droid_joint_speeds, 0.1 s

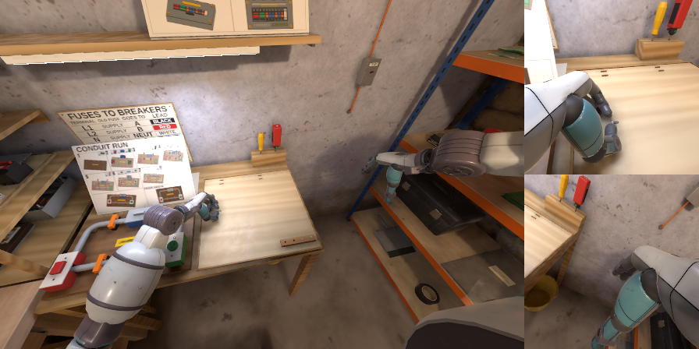R joints 15 110 -28 128 55 -31 59, 500 -477 1061, 0 0 -100, 100 1 0, 119, tips 21 -14 152, 30 130 154, 6 130 155. L joints 14 29 -16 116 35 -59 42, 590 125 868, 4 -56 -83, -100 -7 0, 5, tips 25 -40 133, 26 -77 135, 9 -54 93. Torso joints 548. Base. Head -8 45. Camera 136 -11 1530, 70 -10 -71, -14 -99 0

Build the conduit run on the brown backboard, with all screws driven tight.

[-0.01, 0.00, 0.02, -0.01, 0.01, 0.00, -0.01, 0.00, 0.000, 0.000, 0.000, 0.000, 0.000, 0.000, 0.000, 0.000, 0.000, 0.01, 0.00, 0.00, -0.01, 0.00, 0.00, 0.00, 1.00, 0.000, -0.010, -0.009, 0.000, 0.020, 0.000, 0.000, 0.000, 0.000, -0.001, 0.000, 0.000, 0.00, 0.00, 0.00]
